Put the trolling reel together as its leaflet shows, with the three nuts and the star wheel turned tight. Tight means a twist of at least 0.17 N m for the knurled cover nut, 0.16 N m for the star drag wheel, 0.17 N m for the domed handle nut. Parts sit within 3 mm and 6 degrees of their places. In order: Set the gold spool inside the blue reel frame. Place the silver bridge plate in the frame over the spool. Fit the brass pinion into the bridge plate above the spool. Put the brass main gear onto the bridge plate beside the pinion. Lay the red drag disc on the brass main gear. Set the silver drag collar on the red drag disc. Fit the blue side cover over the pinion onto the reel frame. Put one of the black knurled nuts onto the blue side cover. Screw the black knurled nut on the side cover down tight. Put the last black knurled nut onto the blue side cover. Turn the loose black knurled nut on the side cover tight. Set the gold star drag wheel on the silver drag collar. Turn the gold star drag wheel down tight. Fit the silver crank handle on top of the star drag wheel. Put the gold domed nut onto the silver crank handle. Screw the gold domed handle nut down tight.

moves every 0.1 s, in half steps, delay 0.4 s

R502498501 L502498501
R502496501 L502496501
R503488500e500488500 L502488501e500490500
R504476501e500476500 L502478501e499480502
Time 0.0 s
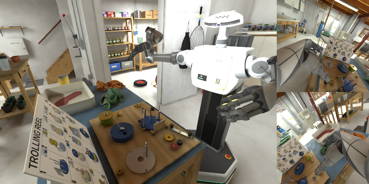C525 R501540488479554418406514532104t509490633i525612635m507613635r489613631e534563589 L573558346426552542555511583104t509510633i525388635m506387635r489387631e683599336

R503466502e500468500 L504468501e500470503
R502458501e500460500 L504458501e500460500
R503450500e498450499 L502448501e498452496
R503446500e498446499 L502446501e495448494
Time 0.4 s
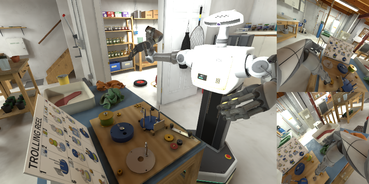C525 R501538488480554418406514532104t509490633i525612635m507613635r489613631e534561589 L573556346426552542555511583104t509510633i525388635m506387635r489387631e683597336

R502452501e498452499 L502452501e498454496
R502456501e500458500 L502456501e498460499
R502458501e500460500 L502458501e499460502
R503456502e500458500 L503458500e500460500
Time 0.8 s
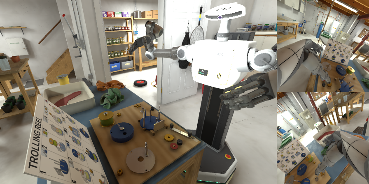C525 R501528488480554418406514532104t509490633i525612635m507613635r489613631e534552589 L573546346426552542555511583104t509510633i525388635m506387635r489387631e682589336

R503460502e500460500 L503460500e500462500
R502460501e500460500 L502458501e498460499
R502456501e498458499 L502456501e498458499
R502458501e500460500 L502460501e499462502
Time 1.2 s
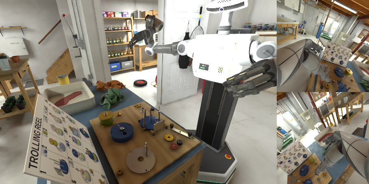C525 R501517488480554418406514532104t509490633i525612635m507613635r489613631e534540589 L573535346426552542555511583104t509510633i525388635m506387635r489387631e682577335

R503460500e500460500 L503460502e499462502
R503460500e500458500 L503458502e500460500
R503458502e500458500 L503458500e500460500
R503456502e500458500 L503458500e498460499
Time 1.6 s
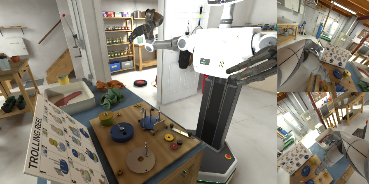C525 R501508488480554418406514532104t509490633i525612635m507613635r489613631e534531589 L573526345426552542555511583104t509510633i525388635m506387635r489387631e682568335

R502460501e500460500 L502460501e499462502
R502458501e500458500 L502458501e499460502
R502456501e500456500 L502454501e500458500
R504458501e500460500 L503458502e500460503
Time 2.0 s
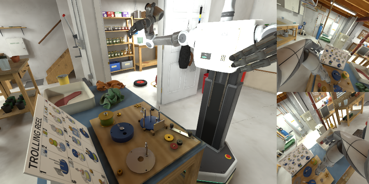C525 R501501489479554418406514532104t509490633i525612635m507613635r489613631e534525589 L573519345426552542555511583104t509510633i525388635m506387635r489387631e682561335

R504468501e502468501 L504468501e502468507
R502478501e502478501 L503480500e502480507
L502490501
R503496500
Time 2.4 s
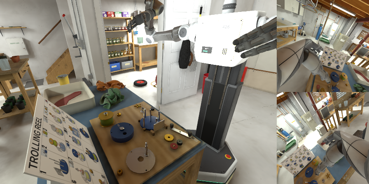C525 R501491488480554418406514532104t509490633i525612635m507613635r489613631e534513589 L573508346426552542555511583104t509510633i525388635m506387635r489387631e682549335

hold
hold
hold
hold
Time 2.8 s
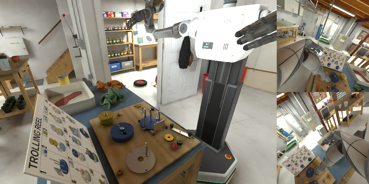C525 R501488488480554418406514532104t509490633i525612635m507613635r489613631e534511589 L573506346426552542555511583104t509510633i525388635m506387635r489387631e683547336

R503498502 B504500491
B513500475
B522499459
B526499451
B525499452
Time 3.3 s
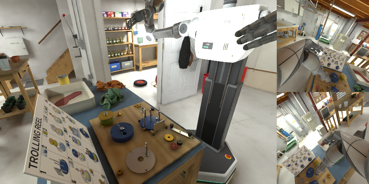C525 R501488489479554418406514533104t509490633i525612635m507613635r489613631e534511589 L572506346426552543555511583104t509510633i525388635m506387635r489387631e683547336

B519499464
B509500483
hold
hold
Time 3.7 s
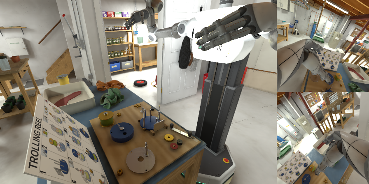C525 R496488501469554421411514544104t509490633i525612635m507613635r489613631e540511596 L548506350432552552565511575104t509510633i525388635m506387635r489387631e660547328

hold
hold
hold
hold
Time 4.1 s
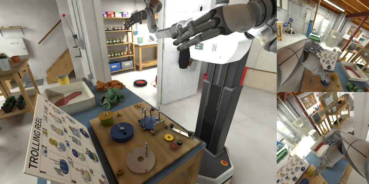C525 R495488506465553423413514548104t509490633i525612635m507613635r489613631e544511600 L540505353434552555569511572104t509510633i525388635m506387635r489387631e647547324

hold
hold
hold
hold
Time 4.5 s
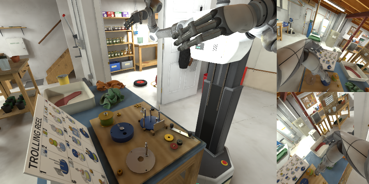C525 R494488506466554423413514548104t509490633i525612635m507613635r489613631e544511600 L539506353435552555569511572104t509510633i525388635m506387635r489387631e646547324

Ri499500500m500495500r500499500
Ri496500500m499469495r499481501
Ri493500500m499443473r499449488
Ri493500499m500444454r500434456
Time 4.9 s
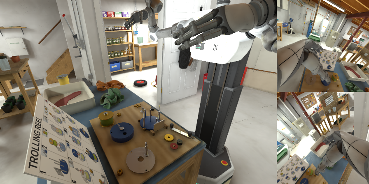C525 R495488506466554423413514548104t509490633i525612635m507613635r489613631e544511600 L540506353434552555569511572104t509510633i525388635m506387635r489387631e647547324

Rm501468453r501453446
Rm501490476r502481458
Rm501497492
Rm500499495r501499493
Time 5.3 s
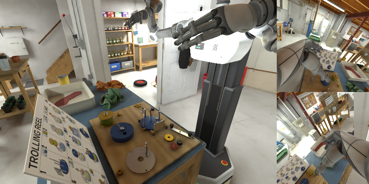C525 R494488506466554423413514548083t509490633i520611635m506567620r488576627e544511600 L540506353434552555569511572104t509510633i525388635m506387635r489387631e647547324

Rm500500495r500501495
R504498497496498498500
R507500486490496493500
R510502469478494485500
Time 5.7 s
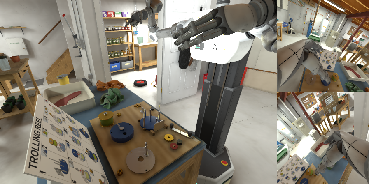C525 R494488506466554423413514548071t509490633i517608636m507547585r489542576e544511600 L540506353434552555569511572104t509510633i525388635m506387635r489387631e647547324

R514502453467490477500
R520500441454486466500e487520491
R525494430441484453500e483524485
R531484424431484440500e477530482
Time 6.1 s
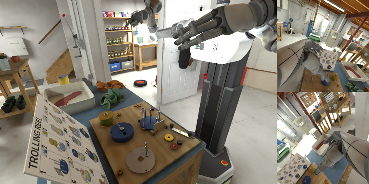C525 R495488503469550419413520545071t509490633i517608636m507547580r489543572e544511599 L540506353434552555569511572104t509510633i525388635m506387635r489387631e647547324

R530472421423484425500e472532475
R523460425418484409500e471536473
R512448430415486392500e466540465
R492442438416488372500e461544461
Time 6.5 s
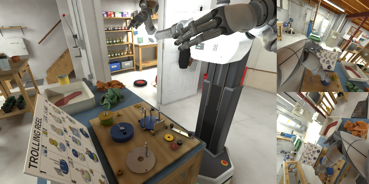C525 R500487488489522403421558522071t509490633i517608636m507547580r489543572e540514597 L540506353434552555569511572104t509510633i525388635m506387635r489387631e646547324

R466446446421488357500e458542455
R438460450427486344500e457540450
R409480449432486333500e456540445
R387512445440488326500e456536440
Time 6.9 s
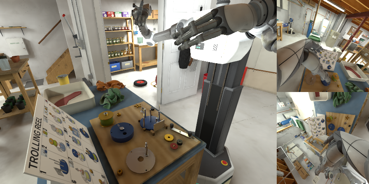C525 R504475472492465407482593467071t509490633i517608636m507547580r489543572e534520591 L540506353434552555568511572104t509510633i525388635m506387635r489387631e647547324

R376550435448490323500
R375590423455494322500
R385626417464500327500
R400654413473506333500
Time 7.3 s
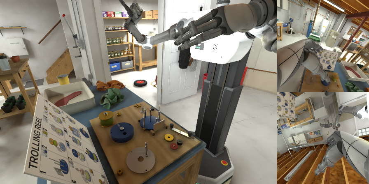C525 R485468461444458428569524432071t509490633i517608636m507547580r489543572e524527581 L540506353434552555568511572104t509510633i525388635m506387635r489387631e647547324

R422676418479514343500
R447690425486522355500e468510442
R470692439495530369500e470500448
R486684455503534385500e473496451
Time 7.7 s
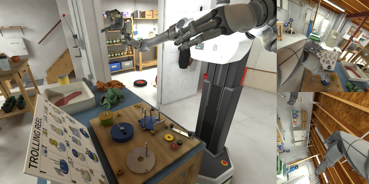C525 R458493444434526430530423444071t509490633i517608636m507547580r489543572e515532568 L540506353434552555568511572104t509510633i525388635m506387635r489387631e647547324

R502672472508536402500e475494455
R512650488513536419500e479494461
R516626499515534438500e480492464
R516598503514528453500e484492470
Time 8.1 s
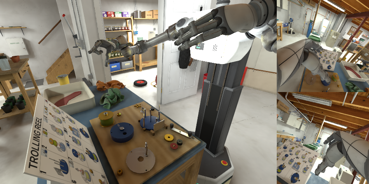C525 R449536429477570432437436456071t509490633i517608636m507547580r489543572e508534556 L540506353434552555568511572104t509510633i525388635m506387635r489387631e647546324

R513568506511520468500e487494476
R510540507507514481500e492494485
R506516505504506491500e495496491
Re497498492
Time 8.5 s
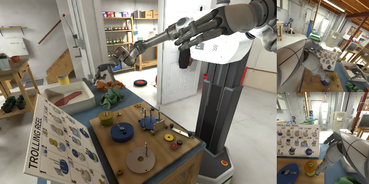C525 R452567426503580440405484474071t509490633i517608636m507547580r489543572e504534548 L540506353434552555569511572104t509510633i525388635m506387635r489387631e647547324

R502498501502500501500
hold
Rt501503501i500502500
R500500500t501506501i500499500
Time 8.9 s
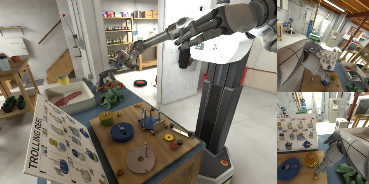C525 R453575427509582443402498481071t509490633i517608636m507547580r489543572e503533546 L540506353434552555569511572104t509510633i525388635m506387635r489387631e647547324

R502504496t502509501i500495500
R503508495t502510500i500491500
R503510495t502510500i500490500
R502514492t502509498i500490497
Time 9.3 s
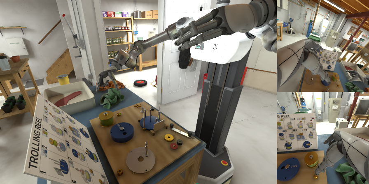C525 R453575427509582443402498482071t509491633i517609635m507547580r489543572e503533545 L540506353434552555569511572104t509510633i525388635m506387635r489387631e647547324

R503518488t502510495i499490494
R503522486t502510492i499490491
R502524483t503510490i500490491
R502524483t502510493i501490494
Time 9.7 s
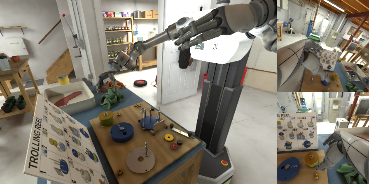C525 R453578425509582443402498481052t511504634i517598636m507547580r489543572e503535544 L540506353434552555569511572104t509510633i525388635m506387635r489387631e647547324

R503524484t502510496i501490497
R503524486i501492499
R502524483i500497500e501516476
R502524483t500503500i500498500e501514476
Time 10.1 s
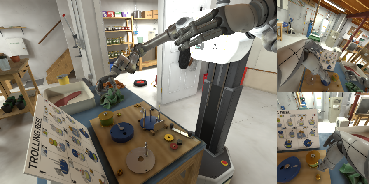C525 R454583422509582443402498481032t514517625i516583625m507547580r489543572e503539540 L540506353434552555569511572104t509510633i525388635m506387635r489387631e647547324

R503522484t498493502i500498499e502514477
R503518490t500503499i502490497m500500498r500500498
R501512494t500502499i500499500m500500501r500500499
R503508495t501508498i500497500m500500499
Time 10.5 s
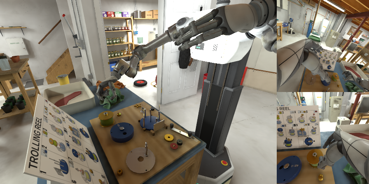C525 R454589418509582443402498481020t515525622i517575624m507547580r489543572e504543536 L540506353434552555569511572104t509510633i525388635m506387635r489387631e647547324

R503506495t500502500i499505501m500500501r500500501
R501504498
R500502500
hold
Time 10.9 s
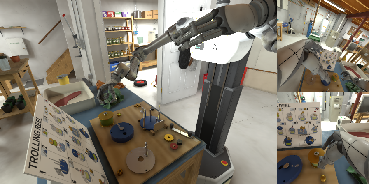C525 R454593415509582443402498481016t516526622i518570623m507547580r489543570e505545532 L540506353434552555569511572104t509510633i525388635m506387635r489387631e647547324

hold
hold
hold
hold
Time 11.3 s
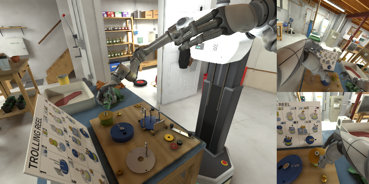C525 R454594414509582443402498482016t516528622i517574623m507547580r489543571e505546531 L540506353434552555569511572104t509510633i525388635m506387635r489387631e647547324

R503496504
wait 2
R501504494
R496514485
R494524475
R493530470
R495530473
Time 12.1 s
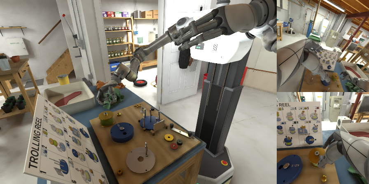C525 R454594414509582443402498482016t516528622i517574623m507547580r489543571e505546531 L540506353434552555569511572104t509510633i525388635m506387635r489387631e647547324

R498526481t500502500i500499500
R501524489t501505500i501495500
R503520495t501508500i501492500
R503510499t502510500i501490500
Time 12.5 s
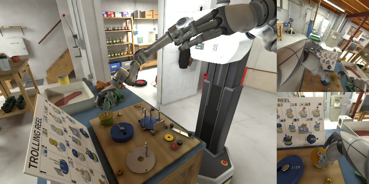C525 R453600408509582443402498481016t516528622i517574623m507547580r489543571e506549525 L540506353434552555569511572104t509510633i525388635m506387635r489387631e647547324

Rt501505500i500496500
Rt500502499i500498499
R501500503t500507497i501493496m500500498r500500498
Rt501513495i502487494m500500496r500500497
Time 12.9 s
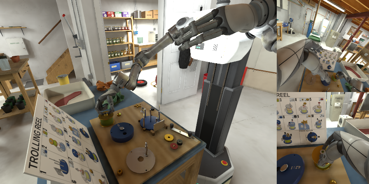C525 R452605405509582443402498481008t517533622i518569623m507547580r489543571e508553520 L540506353434552555569511572104t509510633i525388635m506387635r489387631e647547324

Rt501514495i502487494r500500497
Rt501514495i502486494m500500497r500500497
Rt501514495m500500497r500500497
R501496503t501514495m500500497r500500497
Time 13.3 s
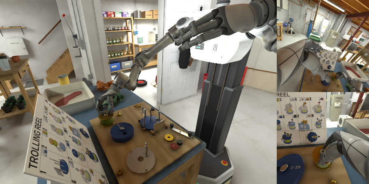C525 R452605405509582443402498481006t517535622i518567623m507547579r489543570e508553520 L540506353434552555569511572104t509510633i525388635m506387635r489387631e647547324

R501484503t501514495m500500497r500500497
R504466502t501514495m500500497r500501497e487480505
R515446501t501514495m500500497r500501497e481472511
R529432501500498500500t501514495m500500497r500501497
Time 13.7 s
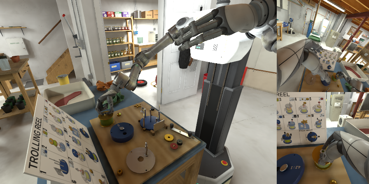C525 R452605405509582443402498482005t517535622i518567623m507547574r489543566e508553520 L540506353434552555569511572104t509510633i525388635m506387635r489387631e647547324

R545438500500490500500t501514495m500501497r500501498
R562450497500480500500t501514495
R577456493500476500500t501514495r500502499
R586458493500476500500t501514495m500501499e489476517
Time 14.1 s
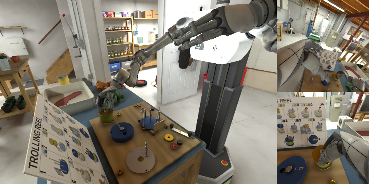C525 R454597405509582443402498482005t517535622i518567623m507547571r489544563e506550522 L540506353434552555569511572104t509510633i525388635m506387635r489387631e647547324

R592458494501476498500t501514495e489476513
R594458495499478497500t501514495e489476508
R595458493498478499500t501514495e489478504
R595458493500476500500t501514495
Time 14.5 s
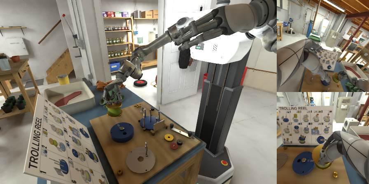C525 R471585403517582446406497466006t517535622i518566623m507548568r489546560e503544528 L540506353434552555569511572104t509510633i525388635m506387635r489387631e647547324

R592456494501476498500t501514495
R590460493501476498500t501514495
R579468494500474500500t501514495
R567482495500474500500t501514495
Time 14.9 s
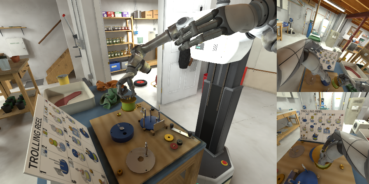C525 R492577402526582449413497452006t517535622i518566623m507549567r489547560e501540529 L540506353434552555569511572104t509510633i525388635m506387635r489387631e647547324

R555508496t501514495e501506489
R546532498499494497500t501514495e512528490
R527538500t501514495e515532496
R510532503t501514495e512524499
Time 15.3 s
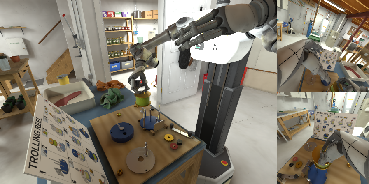C525 R508571400533582454421497438006t517535622i518566623m507549567r489547560e500537528 L540506352434552555569511572104t509510633i525388635m506387635r489387631e647547324

R503516504t501514495e505510498
R503504504t501514495e503504499
Rt501514495e501500498
R501498503t501514495
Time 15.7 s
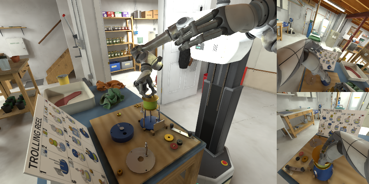C525 R516577399536582455424498435006t517535622i518566623m507549567r489547560e501542527 L540506352434552555569511572104t509510633i525388635m506387635r489387631e647547324

Rt501514495
Rt500514495
Rt500514495
R500502504502500501500t500514495
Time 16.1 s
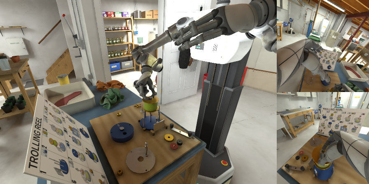C525 R516579399537582455424498435006t517535622i518566623m507549567r489547560e503543527 L540506352434552555569511572104t509510633i525388635m506387635r489387631e647547324

R498508504504500500500t500514495
R499510502t500514495
R501508503502500501500t500515495
R501506503t500515495
R501506503t500514495
Rt500514495
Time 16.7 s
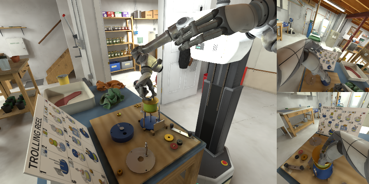C525 R515580399537583457424500435006t517535622i518566623m507549567r489547560e502543526 L540506353434552555569511572104t509510633i525388635m506387635r489387631e647547324

Rt500514494
Rt500514494
Rt500514495
Rt500514495
